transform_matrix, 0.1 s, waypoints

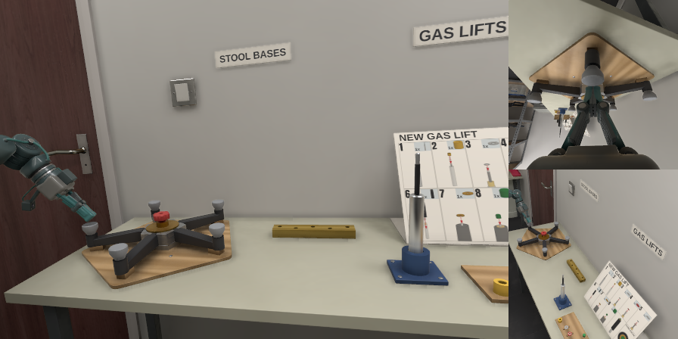R 411 -389 110, -11 -58 -81, 98 -19 0, 0. Base. Camera -498 -563 343, 93 -32 -17, -33 -94 -7
matrix: 0.156 0.981 -0.115 0.411 0.790 -0.194 -0.582 -0.389 -0.593 0.000 -0.805 0.110; gripper: 0.000
base: 0.000 0.000 0.000

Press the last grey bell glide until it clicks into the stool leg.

matrix: 0.150 0.983 -0.110 0.410 0.792 -0.186 -0.581 -0.389 -0.591 0.000 -0.807 0.110
